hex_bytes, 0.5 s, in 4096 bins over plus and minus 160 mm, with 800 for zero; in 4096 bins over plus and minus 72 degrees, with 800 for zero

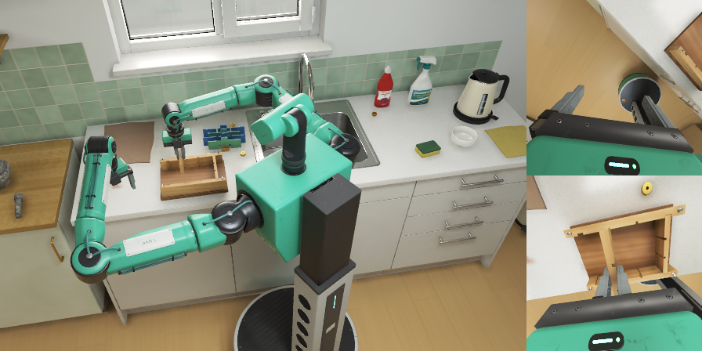R -360 1261 1420, 1 100 0, 99 -1 15, 11. L -526 1152 1108, 0 100 0, 78 0 63, 110. Base. Camera 1408, -1 70 72, 100 2 0

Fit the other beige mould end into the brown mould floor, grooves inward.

7E251E95A8008017F8FF68007FB802800800800000800800800
